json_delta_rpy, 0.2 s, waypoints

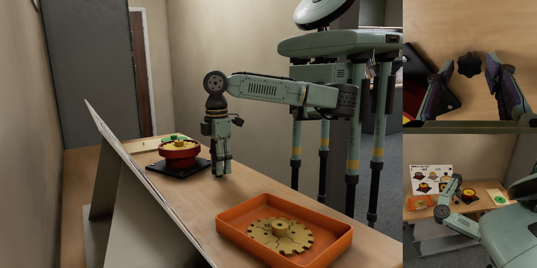R 765 68 35, 0 0 -100, 24 97 0, 53. Camera 1252 691 317, -55 -80 -22, -82 58 -5

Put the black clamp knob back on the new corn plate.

{"arm": {"position": {"x": 0.2, "y": 0.1, "z": -9.2}, "rotation": {"roll": 0.0, "pitch": -0.1, "yaw": -0.1}}}
